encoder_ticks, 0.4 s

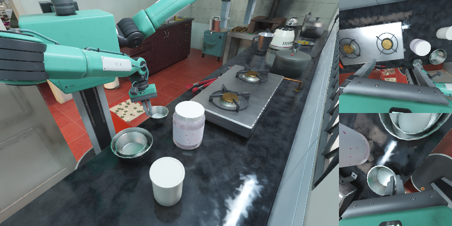R joints 102 -10 -108 110 79 -70 152, 369 172 925, 24 8 -97, -46 -87 -19, 5. L joints 151 58 -129 89 119 -106 25, 524 448 1284, 0 0 -100, 0 -100 0, 110. Torso joints 632. Camera 934 -97 1397, -66 44 -61, 56 83 -1
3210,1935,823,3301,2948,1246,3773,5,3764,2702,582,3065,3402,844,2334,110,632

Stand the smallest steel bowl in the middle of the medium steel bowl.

3272,2084,852,3383,3004,1241,3691,1,3765,2703,582,3064,3401,844,2334,110,631
